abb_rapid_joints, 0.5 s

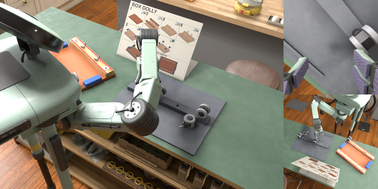R joints 77 114 -67 119 -58 100 -15, 580 -73 1012, -3 -5 -100, 89 -45 -1, 69. Torso joints 618. Base. Camera -90 -764 1894, 49 53 -69, 75 -66 2
MoveAbsJ [77.1,114.3,-67.1,118.5,-58.2,99.9,-14.9], vmax, fine, tool0;
g_MoveTo 69.5;
Set_torso [617.6];
Set_base [0.0,0.0,0.0];

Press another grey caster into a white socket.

MoveAbsJ [73.0,115.8,-84.4,92.7,-61.3,107.6,9.7], vmax, fine, tool0;
Set_torso [618.5];
Set_base [-0.2,0.0,0.0];
